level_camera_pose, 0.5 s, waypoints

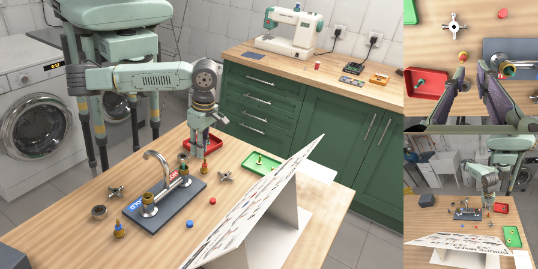R 29 577 767, 0 100 -1, -60 -1 -80, 22. Base. Camera 681, 3 56 83, 100 -6 0
R507644442500600499440499420022 B500500500

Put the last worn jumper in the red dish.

R494638428500600499441499419022
